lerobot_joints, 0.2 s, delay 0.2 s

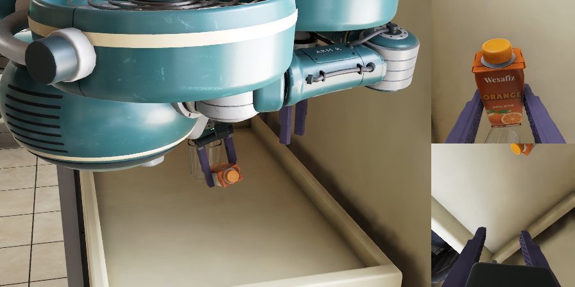R joints 92 43 -80 108 -85 100 158, 325 -155 1227, 0 0 -100, 100 -4 0, 46. L joints 76 18 -97 91 -117 71 -45, 385 30 1073, 25 -8 -97, -80 54 -25, 47. Torso joints 783. Camera -660 -596 1631, 79 49 -37, 52 -85 0
{"right_j1.pos": 91.9, "right_j2.pos": 42.9, "right_j3.pos": -80.1, "right_j4.pos": 108.1, "right_j5.pos": -84.9, "right_j6.pos": 100.0, "right_j7.pos": 158.0, "right_grip.pos": 58, "left_j1.pos": 75.8, "left_j2.pos": 18.4, "left_j3.pos": -97.1, "left_j4.pos": 90.8, "left_j5.pos": -117.2, "left_j6.pos": 70.6, "left_j7.pos": -45.1, "left_grip.pos": 59, "t1.pos": 782.7}

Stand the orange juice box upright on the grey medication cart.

{"right_j1.pos": 91.9, "right_j2.pos": 42.8, "right_j3.pos": -80.1, "right_j4.pos": 108.1, "right_j5.pos": -85.0, "right_j6.pos": 100.0, "right_j7.pos": 158.0, "right_grip.pos": 58, "left_j1.pos": 71.6, "left_j2.pos": 27.9, "left_j3.pos": -91.3, "left_j4.pos": 97.7, "left_j5.pos": -116.4, "left_j6.pos": 62.3, "left_j7.pos": -36.3, "left_grip.pos": 51, "t1.pos": 782.8}
